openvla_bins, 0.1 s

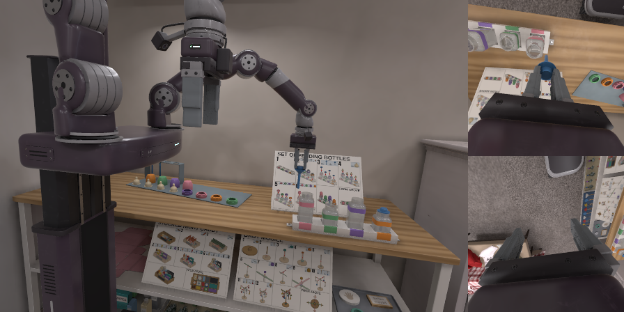R -55 -66 444, -5 98 17, 18 -16 97, 94. L 264 37 1007, -4 97 24, -96 -10 26, 23. Base. Camera 455, 5 -98 -17

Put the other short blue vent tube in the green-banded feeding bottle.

128 128 128 128 128 128 255 128 128 128 128 128 128 56 147 128 128
